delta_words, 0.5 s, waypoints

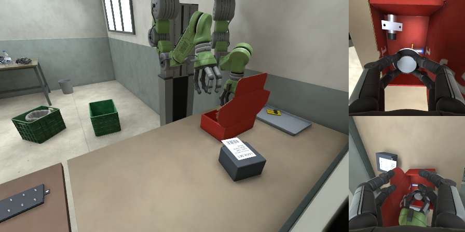R 140 237 631, 16 94 -31, -42 34 84, 50, tips 19 -33 146, 18 33 146, -18 33 146, -18 -33 146. L 282 363 715, 1 100 1, 54 0 -84, 24, tips 19 20 146, 18 -21 146, -18 -19 145, -18 19 145. Base. Camera 488, 0 50 87, 100 -1 0

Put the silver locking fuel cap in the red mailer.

R near 1 tipaway 0 open 1t500500500i500500500m500500500r500500500 L left 48 down 58 near 34 tipnear 1 ccw 1 close 15t500488495i501518493m501515495r501486495 B500500500
